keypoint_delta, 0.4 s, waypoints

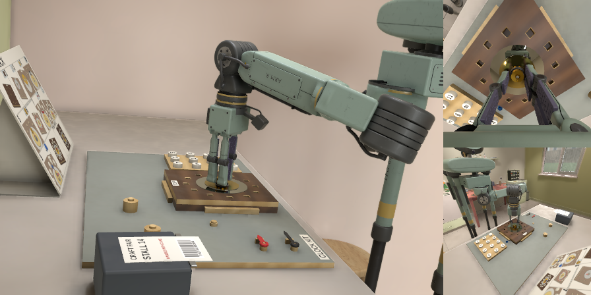R 40 321 1097, 0 100 0, -52 0 -86, 31. Base. Camera 383, 3 24 97, 99 -11 0

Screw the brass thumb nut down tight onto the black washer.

R500498500460499505540499494 B500500500
